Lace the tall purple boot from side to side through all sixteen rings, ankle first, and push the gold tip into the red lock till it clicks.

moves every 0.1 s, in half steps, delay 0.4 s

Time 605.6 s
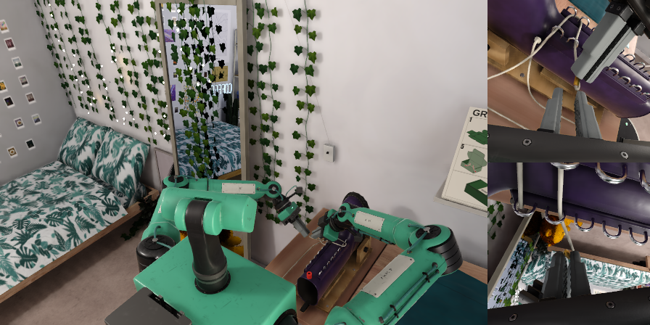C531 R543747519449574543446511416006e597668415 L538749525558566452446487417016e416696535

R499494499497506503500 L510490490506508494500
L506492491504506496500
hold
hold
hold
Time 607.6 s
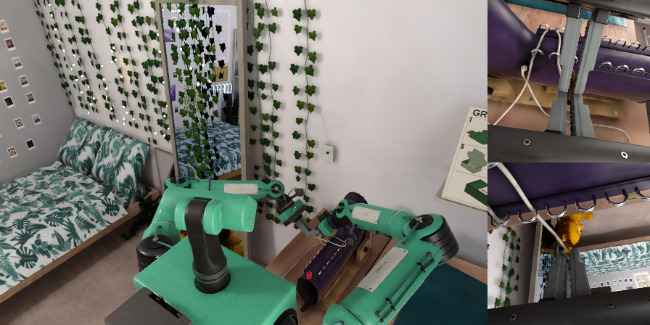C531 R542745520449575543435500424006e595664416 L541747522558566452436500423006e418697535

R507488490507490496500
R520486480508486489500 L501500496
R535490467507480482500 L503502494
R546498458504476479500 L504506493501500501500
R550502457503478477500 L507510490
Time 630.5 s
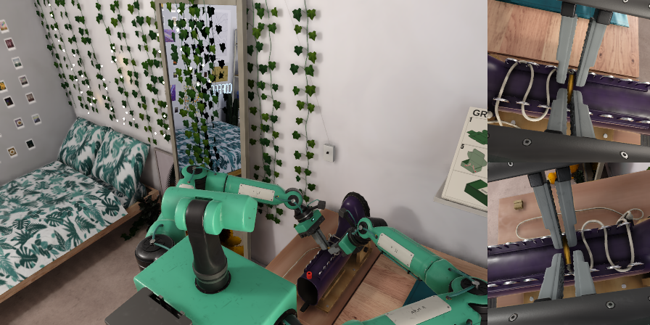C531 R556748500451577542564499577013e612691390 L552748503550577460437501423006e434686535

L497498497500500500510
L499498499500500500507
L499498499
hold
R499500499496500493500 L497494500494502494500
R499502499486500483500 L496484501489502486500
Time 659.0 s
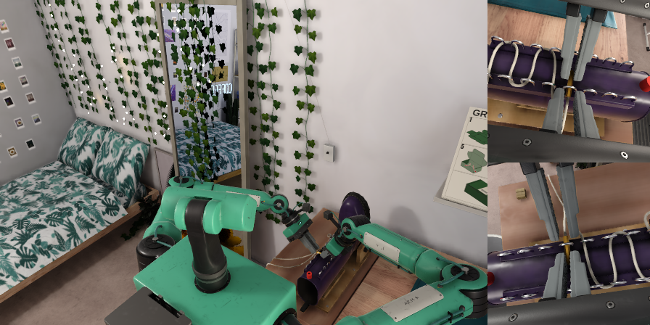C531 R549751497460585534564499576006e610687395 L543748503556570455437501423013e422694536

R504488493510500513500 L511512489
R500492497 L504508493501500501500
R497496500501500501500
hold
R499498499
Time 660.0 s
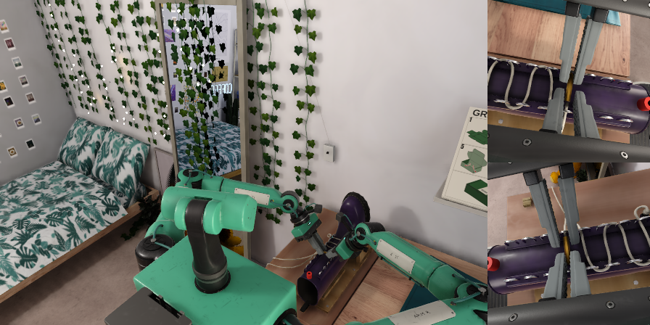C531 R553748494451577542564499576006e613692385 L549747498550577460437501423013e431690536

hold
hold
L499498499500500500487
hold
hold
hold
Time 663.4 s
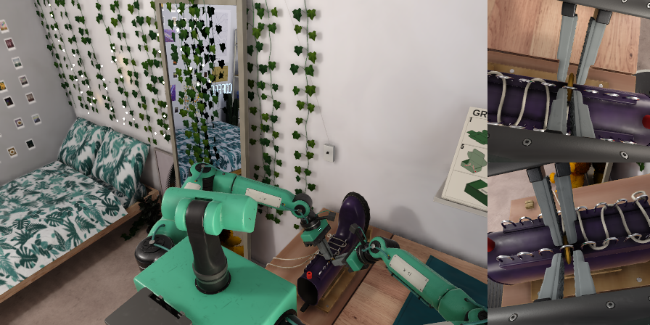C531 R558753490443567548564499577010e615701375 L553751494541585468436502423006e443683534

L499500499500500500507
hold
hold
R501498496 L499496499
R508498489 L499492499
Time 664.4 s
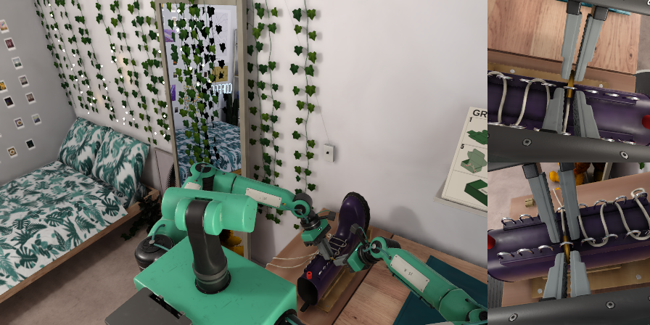C531 R560753488444567548564499577006e615701373 L553750494541585468436502423013e443683534

R497470472487516510500 L497482497
R484462479483518514500 L499484496499500499503
R476458485483518514500 L498486493497500497500
R476466488476528519500e503470500 L500490489496500496500
R486480492458548534500e503464506 L501494484496500496500
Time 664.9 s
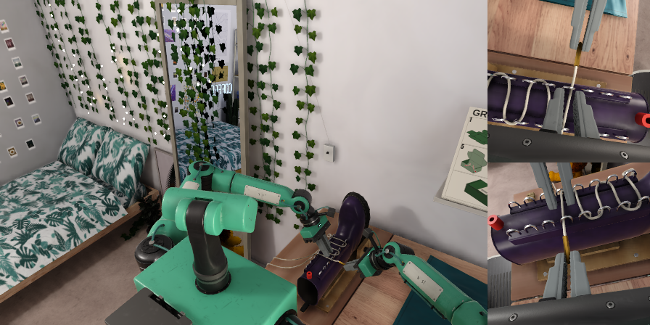C531 R565750479444567549570507571006e616699363 L553746494541585468436502423013e442681534

R496492499445566547500e502468510 L503498483496500493500
R500498500440572550500e500476511 L503500483496500493500
R499498499438572552500 L501502484496500496500
R497498497438574552500 L501504482496500496500
R497498500438574552500 L501504482494500494500
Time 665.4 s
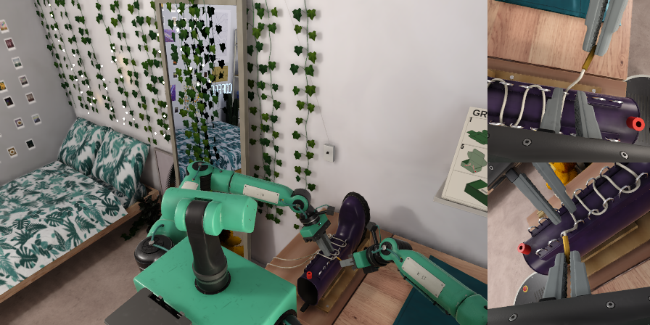C531 R561743477444567548583546533006e617690362 L554744491544583465436501423016e441682534

R497498500438574552500e497466517 L501504484496500493500
R499498499437574553500 L503504486496500493500
R499498499438574552500 L503504483496500496500
R499498499437574550500 L503504483496500496500
R499498499438572552500 L503504483496500493500
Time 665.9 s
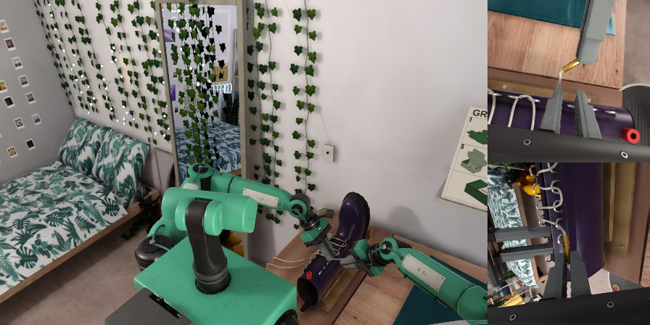C531 R561743477444567549536573442006e617682364 L555745486549578461436501423016e440685534

R499498499438572552500e492454523 L504504484
R497498500437574553500 L511502483
R497496500447562543500 L518498481499500499500
R499498499471534524500 L520498480
L517498483
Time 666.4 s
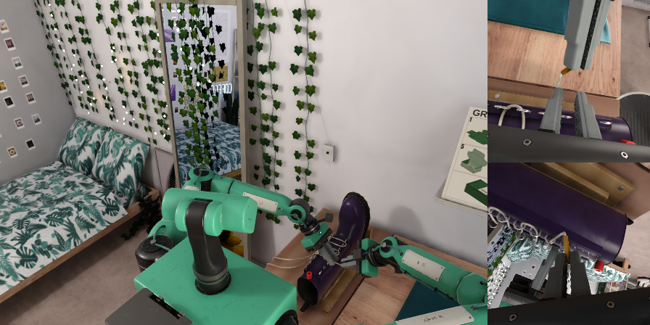C531 R561743477444567548463532413006e616671368 L556747483552575459437501423016e441688534

L514498486
L508498491
hold
L499498499
hold
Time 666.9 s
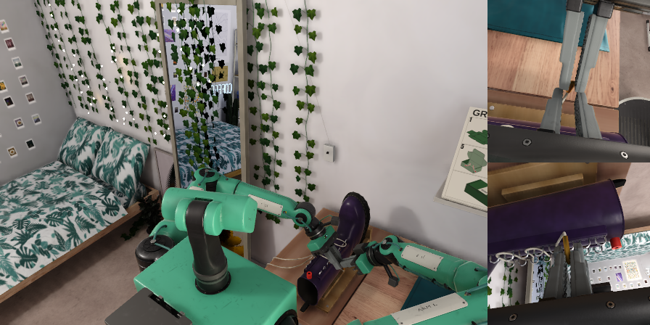C531 R561743477443567548436501423006e615665370 L561747478552574458437501423016e447689533

hold
R499498499500502500500
hold
L496500499
hold
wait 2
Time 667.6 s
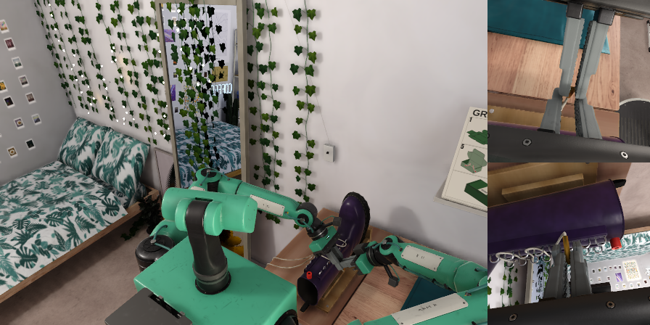C531 R561743477444567548435501424006e615665370 L562747478552574458437501423016e447689533

L499496499
L499494499500500500484
hold
hold
hold
R496498499500500500510
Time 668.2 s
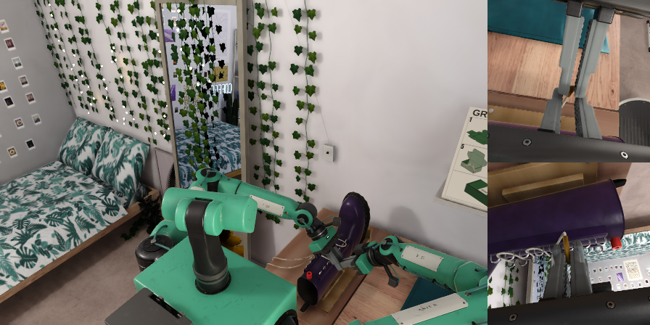C531 R561743477444567548435501424006e615665370 L562747478552574458437501423013e447689533

hold
R499498499
hold
R500500497501498499500
R508512491504494496500
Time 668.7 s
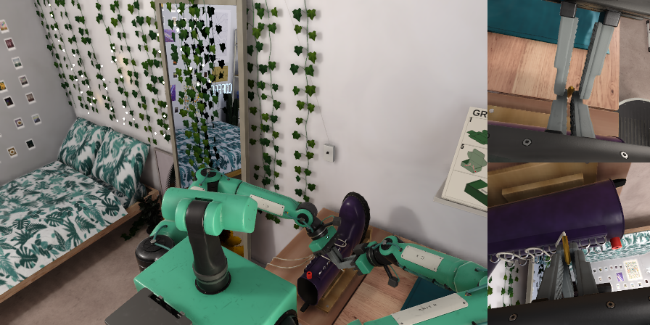C531 R561743477444567548435501424016e615665370 L562746478552574458437501423006e447689533

R520524483507490493500 L497498497499498501500
R525528477511488491500 L497498497493488507500e503490500
R522526477514484489500 L499498499483474514500
R511516486532462473500 L499498499468452527500
R501504496550438457500 L497496500451430539500
R497500500559428448500 L497498500445420545500
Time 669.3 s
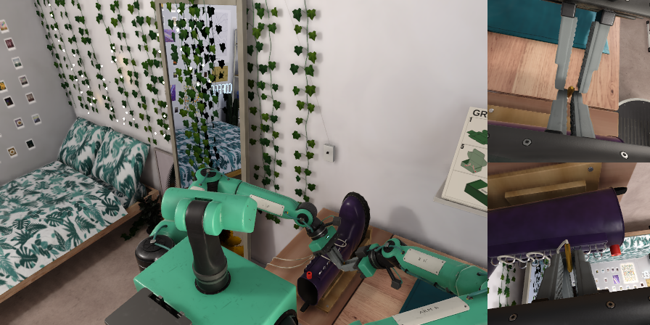C531 R564747475444567548440506421016e616670366 L562746478552574458438499422006e447687533

R497498500563426447500 L497498500444418546500e508470497
R499498499563426447500 L499500499445418547500
R499498499562426448500 L497498500445418547500
R497500500562428448500 L496500499444418546500
R497498500563426450500 L499496499444418546500
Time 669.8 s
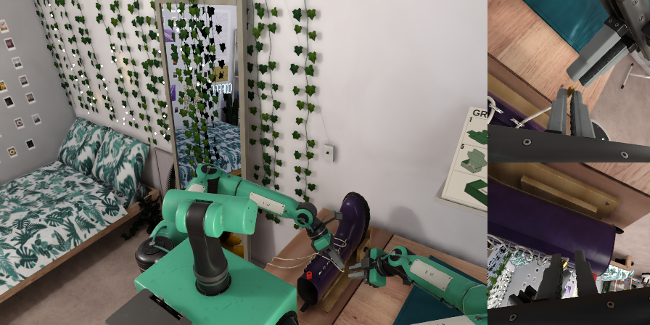C531 R567750472444567548499557418016e617681361 L562746478552574458502450414006e449682532

R497498500562426448500 L497498497444418546500e515460490
R499498499563426447500 L496498499444418549500
R496498499562426448500e499528496 L497498500445418547500
R497498500563426450500 L497498500444418546500
R497498500563426450500 L499498499444418546500
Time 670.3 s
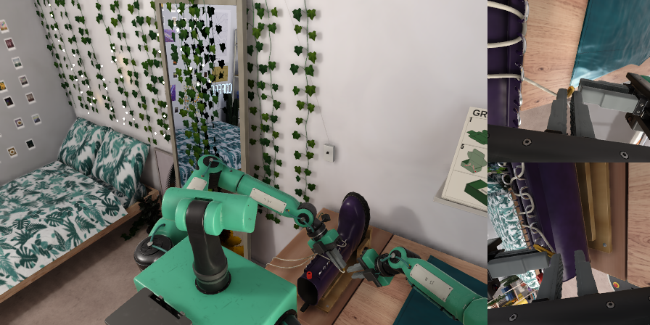C531 R567750472444567548570570484016e617690358 L562747478552574458574436480006e452671530

R497498500559432451500e497520503 L499498499448424545500
R494494503539454466500 L500492497464446532500
R487490507520476483500 L501488493478468517500
R485490510511488491500 L501488496489484509500
R486492509508490494500 L501490496494490506500
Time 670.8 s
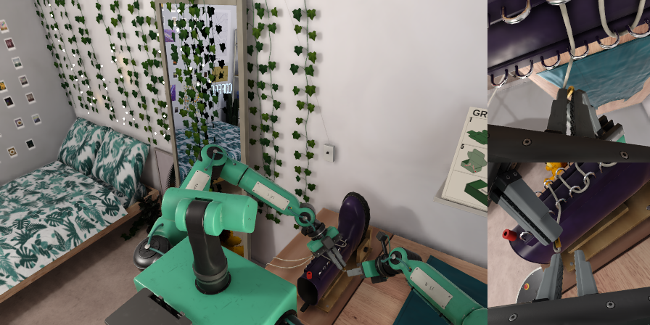C531 R567750472443567548577524559016e617697356 L562746478552574458578477558006e457659526

R489494506506492494500 L500492497497494503500
R490494504504496496500
R494494503503498497500
hold
hold
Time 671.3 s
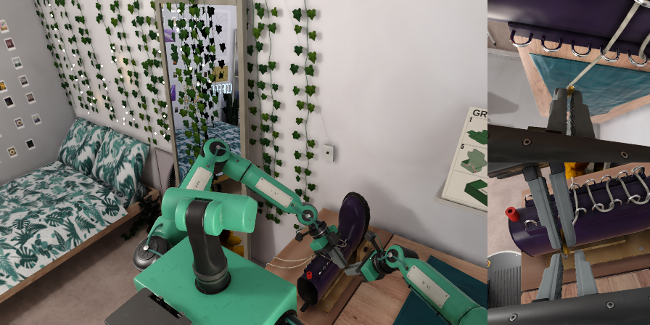C531 R565748474443567548565501576016e617698359 L563744477552575459564498577006e459655524

hold
R497498500500500500484
hold
R497498500
R497498500
hold
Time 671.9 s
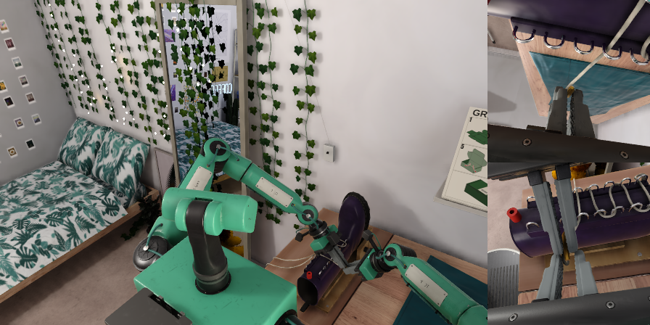C531 R564748475444567548564499577016e617698359 L563744477552575459563499577006e458655524

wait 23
L497500497500500500510
L497500497500500500507
hold
hold
L496494504501504499500
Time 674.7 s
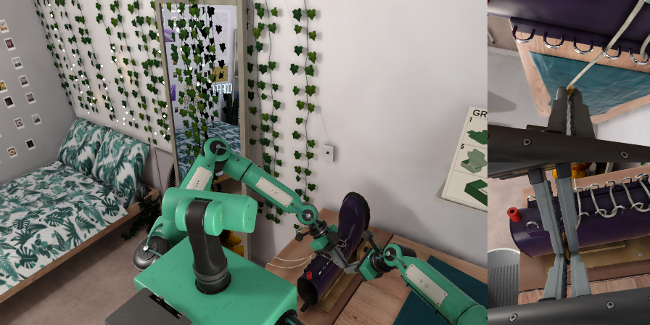C531 R564748475444567548564499577006e617698359 L563744477552575459563498577006e458654524

L490488507504510496500
R497500500 L478486517511514494500
R493504502 L461492529518520496500
R492508503 L451498539523524497500
R490512507 L448502542523524500500
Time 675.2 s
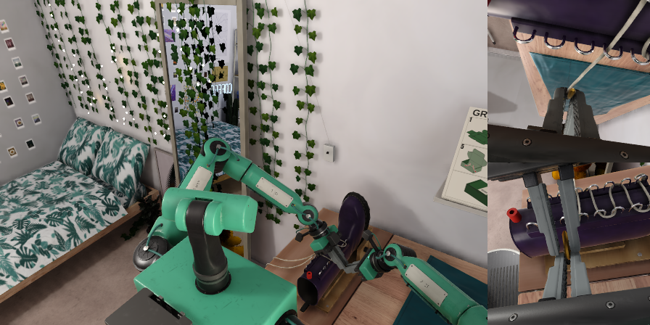C531 R564748475444567548564499577006e617698359 L562744477552575458565497576013e457655524

R489514509 L448504542523522503500
R489514509 L448508542523520503500
R489512509 L459506530527536493500
R489512509 L478502514535564478500
R487512507 L493500504542584468500
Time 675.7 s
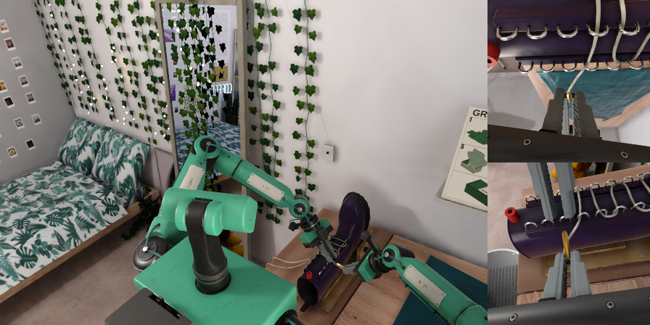C531 R563750476444567548564499577006e616699361 L552743486546581463578483560013e448652526

R486510509 L500498500545592463500
R485506510 L501498499545594463500
R483500512 L499498499545594463500
R483496512 L499498499545592463500
R483494512 L499498499543592464500
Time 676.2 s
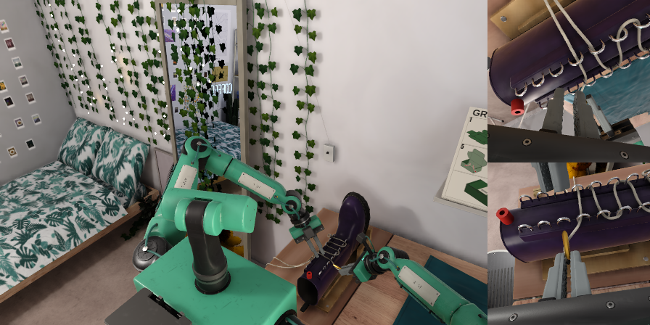C531 R560754479444567548564499577006e616701365 L545744492541585467590458505013e441658530

R483496512 L499498499543594464500e492538509
R483496512 L497498500542592463500
R485496510 L499498499543592461500
R487494507 L497498497545592463500e496528504
R493496504 L500502497538578470500
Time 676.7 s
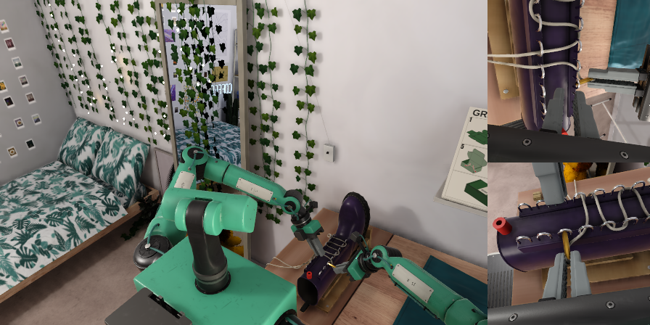C531 R556754482444567548564499577006e616701369 L545744492541585467539451422013e438669533

L504510493524552481500
L507514493515534487500
L508516491511526489500
L507516490511524489500
L507518490511522491500
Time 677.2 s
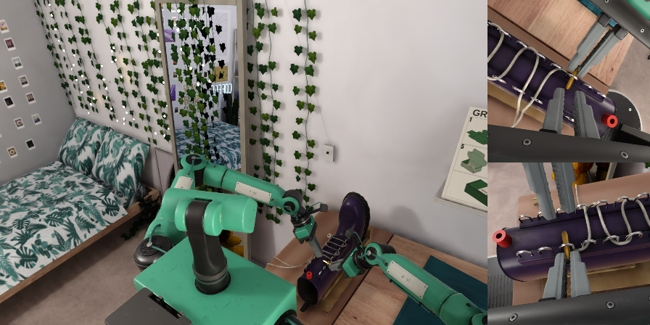C531 R553754484444567548564499577006e615701372 L545745491541585468458486410013e437676534

L507516490508516494500
L507512493
R497498500 L503508497
hold
hold
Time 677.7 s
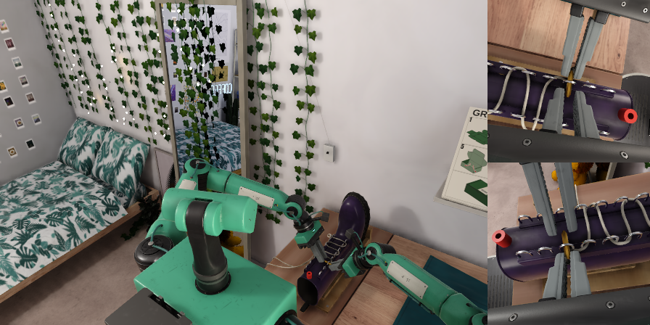C531 R553754484444567548564499577006e615701372 L548750489541585467437500422013e440680534

hold
hold
L500494497
L500492497500500500487
hold
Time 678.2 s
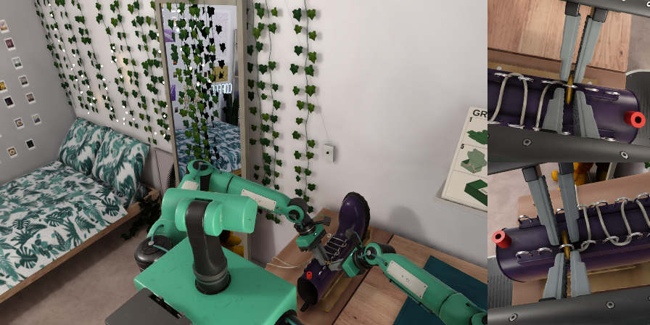C531 R553754484444567548564499577006e615701372 L549752489541585467436501423013e440681534

L499496499
hold
R499498499499500499510
R499498499499500499507
hold
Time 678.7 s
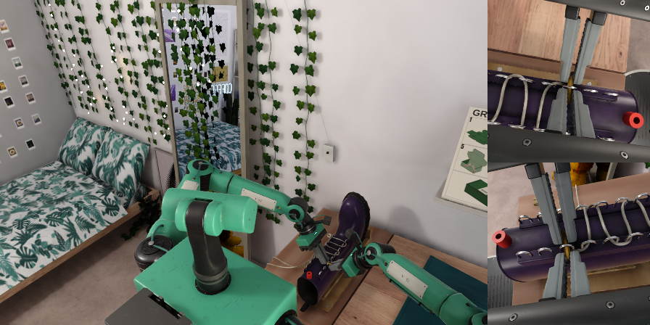C531 R553754484444567548564499577006e615701372 L549751489541585467437501423006e441680534

hold
R499496499 L497498500
R499484499499500499500 L493496504
R497472500496500496500 L486494509
R489466506496500493500e500464523 L483494512
R480470512494500492500e498462534 L482494513499500499500
